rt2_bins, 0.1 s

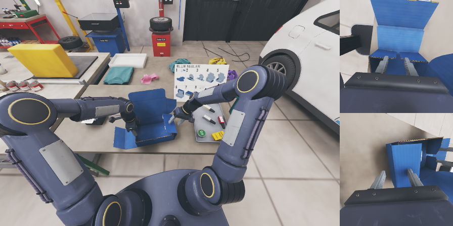R 447 -145 969, 2 53 -85, 3 85 53, 62. L 450 112 963, -4 0 -100, 100 -2 -4, 45. Base. Camera 44 -18 1588, 61 -14 -78, -23 -97 0

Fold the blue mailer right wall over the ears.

0 128 138 126 125 122 128 126 128 128 128 128 128 128 144 128 128 128
